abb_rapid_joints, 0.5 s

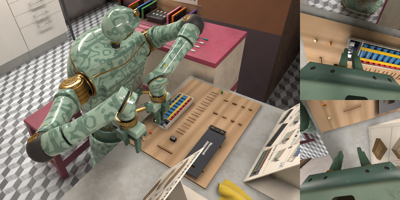R joints 118 60 -75 117 160 -140 -155, 468 -278 139, -1 0 -100, 100 -2 -1, 44. L joints 140 0 -110 107 138 -76 116, 414 -51 43, 2 0 -100, 1 100 0, 14. Torso joints 152. Base. Camera 916 -653 851, -51 55 -66, 78 62 -8
T_ROB_R: MoveAbsJ [118.5,60.0,-74.6,116.5,160.2,-139.9,-154.9], vmax, fine, tool0;
T_ROB_R: g_MoveTo 43.9;
T_ROB_L: MoveAbsJ [139.9,0.5,-110.1,106.8,137.8,-76.3,116.0], vmax, fine, tool0;
T_ROB_L: g_MoveTo 13.7;
Set_torso [152.0];
Set_base [0.0,0.0,0.0];

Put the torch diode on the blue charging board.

T_ROB_L: MoveAbsJ [141.1,0.9,-109.2,106.6,139.8,-77.7,115.6], vmax, fine, tool0;
Set_base [0.1,-0.1,0.0];
